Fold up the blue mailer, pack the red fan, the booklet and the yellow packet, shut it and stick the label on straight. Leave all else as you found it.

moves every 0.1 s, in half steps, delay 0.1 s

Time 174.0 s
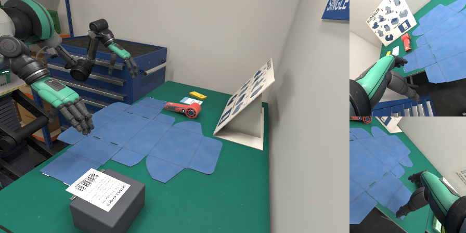C528 R432579374500600500599500483096t515488623i521606624m504606625r487607622l472604602e347574336 L443575482500600500401500517096t515512623i521394624m504394625r487393622l472396602e378589524

hold
R500492500 L500492500
R498476499e499484507 L497476500e497476503
R497456500500500497500e494468513 L497458500e492454507
R497442500500500497500e493454515 L497444500500500497500e491440508
R496444502e499456514 L497446500e495442506
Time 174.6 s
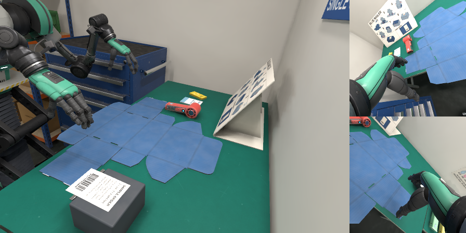C528 R432571374501600500599499483096t515488623i521606624m504606625r487607622l472604602e347569338 L443567482500600500401500517096t515512623i521394624m504394625r487393622l472396602e378581525

R500456500e497458513 L500454500e493448505
R503462500e494460513 L503460500e492450504
R503470500e492464514 L503470500e485454506
R500482500499500502500e490474512 L500482500500500503500e484462507
R499498502
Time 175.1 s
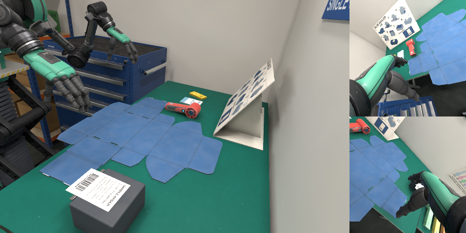C528 R432562374501600500599499483096t515488623i521606624m504606625r487607622l472604602e346559341 L443557482500600500401500517096t515512623i521394624m504394625r487393622l472396602e375569526

L500502500500500500500
R501502498
hold
Lm500501500r500501500
R519504518502500501500t500506501i500494501m500494500r500494500l500496502 Lt500494501i500506501m500506500r500506500l500504502
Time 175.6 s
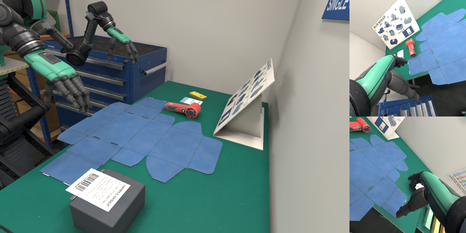C528 R433562374500600500599500483096t515488623i521606624m504606625r487607622l472604602e345559342 L443558482500600500401500517096t515512623i521394624m504394625r487393622l472396602e375569527

R549518547505500504500t500511501i500489501m500488500r500488500l500491504 L499498502t500489501i500511501m500512500r500512500l500509504
R573530569506502505500t500511501i500488501m500488500r500488500 Lt500489501i500512501m500512500r500512500
R581534575506502505500t500512500i500488500m500488500r500488500 Lt500488500i500512500m500512500r500512500
R581534575506500505500t500512500i500489500m500488500r500488500l501495503 Lt500488500i500511500m500512500r500512500l501505503
R579532574506500505500t500512500i500489500m500488500r500488500l501490503 Lt500488500i500511500m500512500r500512500l501510503
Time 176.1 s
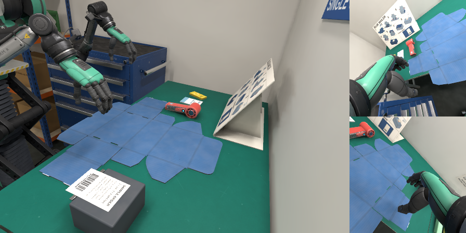C528 R449569389495600505598506483069t515504624i521588626m504589625r488589622l472595607e361559355 L443558482500600500401500517069t515495624i521412626m504411625r488411622l472405607e375569527

R578530573506502505500t500513500i500489500m500488500r500488500l501486503 Lt500496500i500501500m500501500r500506500
R579532574507502503500t500511500i500488500m500488500r500488500l500484501 Lt500486499i500506499m500503499r500505500l500510501
R581532575507500503500t500510500i500488500m500488500r500488500l500488500 Lt500497500i500504500m500504500l500505500
R579532574506500502500t500509500i500494500m500495500r500495500l500491500 Lt500497500m500505500
R557524556504502501500t500502500i500496500m500495500r500496500 Lt500497500i500503500m500501500
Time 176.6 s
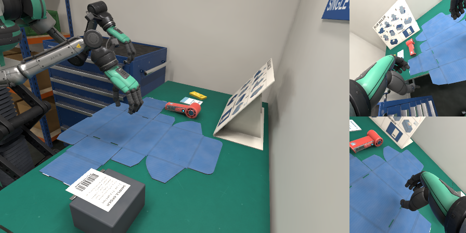C528 R470578408489599510598512483035t515521624i521571626m504572625r488572622l473575609e376553374 L443558482500600500401500517049t515485624i521420625m504420625r488420622l473418609e375569527

R527512527t500503500m500498500 Lt500501500i500501500m500501500
R506502505t500502499i500496499
Rt501510498i500493499m500497499 Li500499500
Rt500502500i500499500m500499500
Rt500499501i500502501
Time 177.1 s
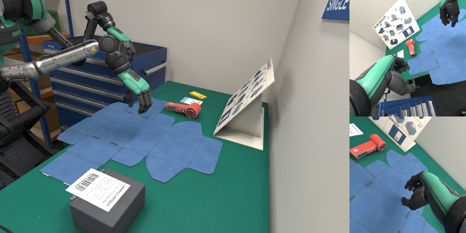C528 R473579412490599511598512482023t516528623i521565625m504568625r488570622l473572609e378551377 L443558482500600500401500517049t515485624i521421625m504421625r488420622l473418609e375569527

Rm500501500
Ri500502500m500501500 L506498505
L521498512500498500500
L542498524500496500500e513496487
L562500537500494500500e519496479
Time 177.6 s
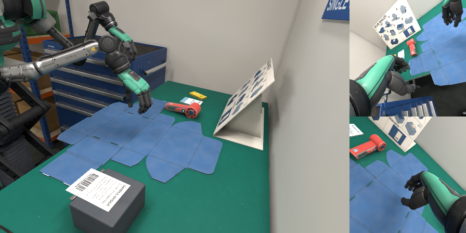C528 R473579412490599511598512482030t515525625i521569625m504569625r488570622l473572609e378551377 L447557485500600500401500516049t515485624i521421625m504421625r488420622l473418609e376568526

L578504550498492499500e524494476
L588508560498492499500e527490476
L593514567499492502500e531486471
L590522570499494504500e533482468
L584534568498498506500e533482468
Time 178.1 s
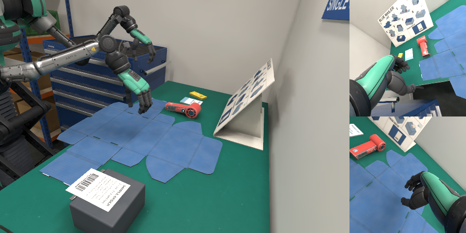C528 R473579412490599511598512482030t515525625i521569625m504569625r488570622l473572609e378551377 L470560500497600498401497510049t515485624i521421625m504421625r488420622l473418609e384565519

L575542560498500506500e531480468
L564550549498502506500e529480470
L552552534498504506500e525480472
L541554523498506506500e523482472
L530548511498508506500e519484477
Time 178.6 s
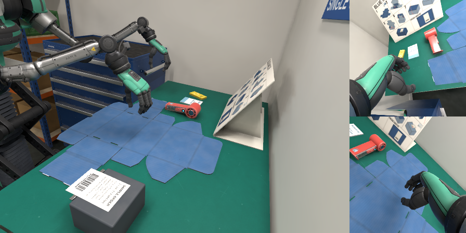C528 R473579412490599511598512482030t515525625i521569625m504569625r488570622l473572609e378551377 L485573511490599494401491513049t515485624i521421625m504421625r488420622l473418609e392559511

L522540502498508506500e515488481
L514528498500506503500e510492488
L507514498e503496493
hold
L497500500500500500500
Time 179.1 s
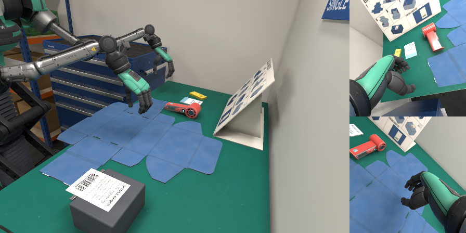C528 R473579412490599511598512482030t515525625i521569625m504569625r488570622l473572609e378551377 L488579511487599494402488517049t515485624i521421625m504421625r488420622l473418609e394557508

hold
L500500500
B500499498
B498494486
B495485468
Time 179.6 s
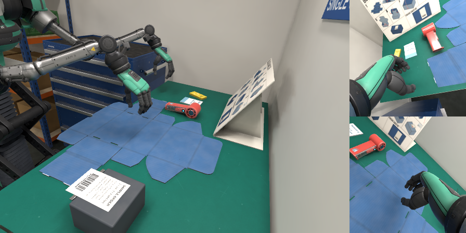C528 R473579410490599511597512481030t515525625i521569625m504569625r488570622l473572609e377551376 L489580509486599494403488519049t515485624i521421625m504421625r488420622l473418609e394557507

B492477452
B491474444
B491475445
B493480456
B496489474
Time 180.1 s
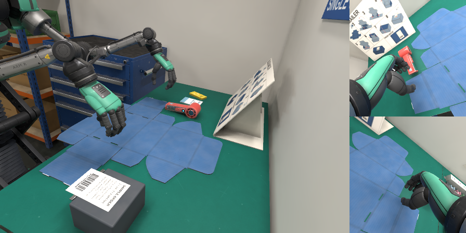C528 R456579370492599514593512464030t515525625i521569625m504569625r488570622l473572609e357551356 L490579465486599497407488535049t515485624i521421625m504421625r488420622l473418609e397557481

hold
hold
hold
hold
hold
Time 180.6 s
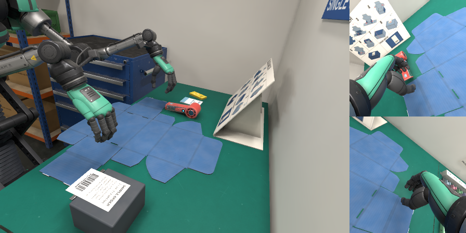C528 R455579369492599513592512462030t515525625i521569625m504569625r488570622l473572609e355551354 L490580463485599497408488537049t515485624i521421625m504421625r488420622l473418609e397557479

R498498499
hold
hold
hold
hold
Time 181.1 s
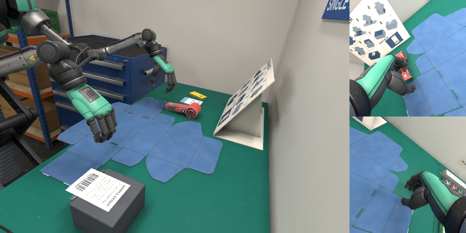C528 R455579369492599513592512462030t515525625i521569625m504569625r488570622l473572609e355551354 L490580463485599497408488537049t515485624i521421625m504421625r488420622l473418609e397557479

Lr500508500l500508500
Lr498506502l499512501
Lr498513498l499512500
Lr499512497l500512499
Lr501512497l500511499
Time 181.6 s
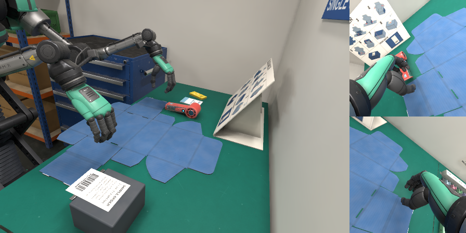C528 R455579369493599513592512462030t515525625i521569625m504569625r488570622l473572609e355551354 L490579463485599497408488537050t515485624i521421625m504421625r486433620l472432609e397557479

Lr502512496l501511498
Lr502511495l502510497
Lr501511495l504510497
Lr501511494l504509496
Lr501510494l504509496
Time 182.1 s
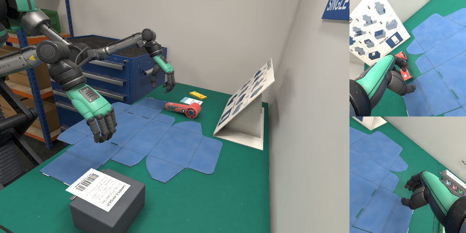C528 R455579369493599513592512462030t515525625i521569625m504569625r488570622l473572609e355551354 L490579463485599497408488537050t515486624i521421625m504421625r488450614l475448605e397557479

Lr502510493l504509495
Lr502509493l503508495
R500504500 L500504500r502509492l503508494
R500530500 L498528499r503508492l503505495
R500560500 L497554497r501506493l502504496
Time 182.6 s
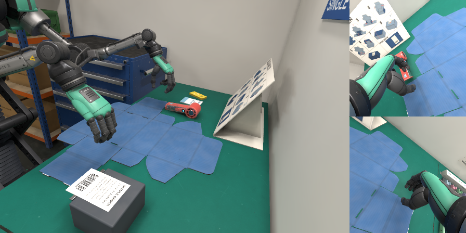C528 R455581368493599513592512462030t515525625i521569625m504569625r488570622l473572609e355551355 L490581462485599497408488537050t515486624i521421625m504421625r491465602l479461597e397557479

R502576501 L497568497r500503495l502502496
R502576501500498500500 L497568497r499502495l502501497
R502576501 L497570497r499501496l502501497
R500572500 L497564497r500501496l502501497
R500546500 L498540499r500500496l502501497
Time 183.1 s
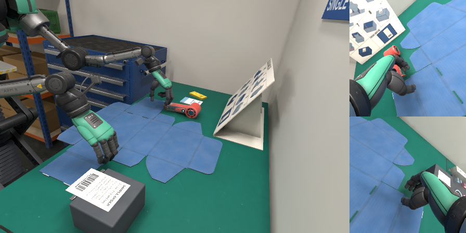C528 R456601369492599513592513463030t515524625i521569625m504569625r488570622l473572609e352556358 L490599462485599497408487537050t515486624i521421625m504421625r491469595l480464592e393562480

L498514499r500500496l502501497
Lr500500496l502501497
Ll502501497
Ll502501497
Ll502500497
R500504500 L500504503l502500497
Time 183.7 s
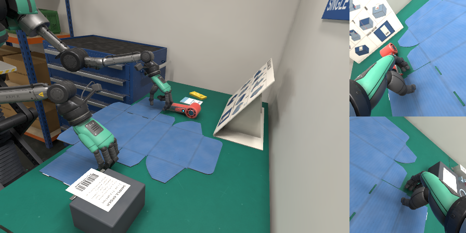C528 R456603369492599513592512463030t515524625i521569625m504569625r488570622l473572609e352557358 L489601462485599497408488537050t515486624i521421625m504421625r491469589l480466587e393562480

R500510500 L500512503l502500497
R499514502 L499516502l502500497
R497512503 L499514502
R498510506 L497512500
R497508507 L496508502
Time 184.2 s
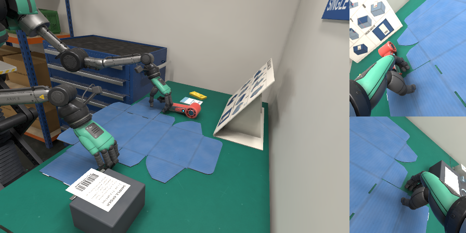C528 R456605369493599513592512463029t515524625i521569625m504569624r488570622l473572609e352557359 L489604462485599497408488537050t515486624i521421625m504421625r491469589l481466583e392563480

R486506504 L488506496
R473504496 L473504486
R460504489m500501502 L459504480
R456504485 L455504477
R456504485 L453504475
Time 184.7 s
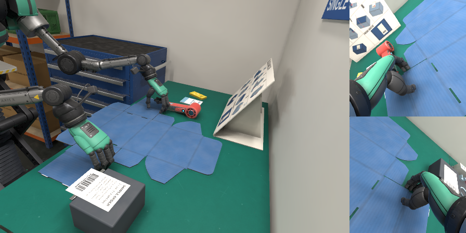C528 R450605368493599513592511463030t515524625i521569625m504570625r488570622l473572609e346562355 L484605460486599497408489536050t515486624i520421625m504421625r491469590l481466583e386569479

R457506486 L454502474
R457506486500502503500 L454504474499502502500
R456504485 L454504474
R456504485 L453504475
R454504486 L453504475
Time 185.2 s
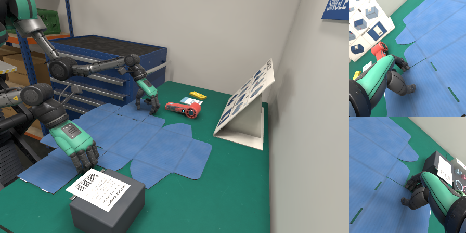C528 R440605365493599512592511462030t515524625i521569625m504570626r488570622l473572609e337567349 L473605454487599497408489537050t515486624i520421625m504420625r491469590l481466583e376575478

R465504490m500499500 L462504480m500501500
hold
R494504498
hold
Rm499499499 L497502497i501499500
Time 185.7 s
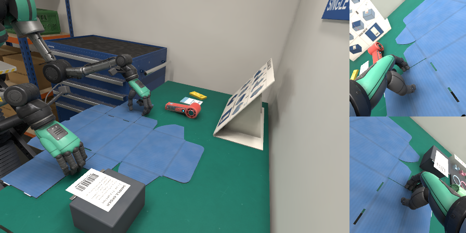C528 R435605363493599513592511462030t515524625i521569625m504570626r488570622l473572609e333568347 L467605452487599497408489537050t515486624i520421625m504420624r491469590l481466583e373577477

L497502497
R496492505502492501500i500501500 L488490496497504497500l501500500e493504512
R497472513503480500500m500498500 L475470493492508491500i500501500l500501500e481512536
R498464524504466498500 L458462489487516484500t500501500i500499500m500499500r500499500l500499500e462518560
R497476533505452497500m501500500 L442472486483522479500t500502500i500498500m500498500r498490513l496486516e444520573
